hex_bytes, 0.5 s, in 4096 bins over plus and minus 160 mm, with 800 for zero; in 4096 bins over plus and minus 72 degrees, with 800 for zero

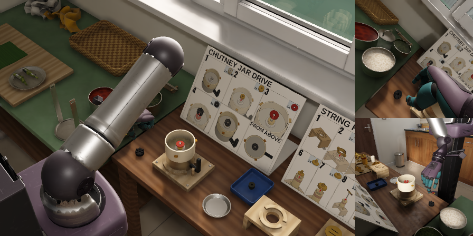R -138 1201 1135, 0 100 -1, 56 0 83, 22, tips 15 21 125, 15 73 126, 7 44 74, -10 40 66, -22 39 59. Base. Camera 1313, 0 71 71, 100 0 0

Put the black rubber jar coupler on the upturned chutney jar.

8047F69507FA8037DFC4D800800800800800800800800800800800800800800800800800800
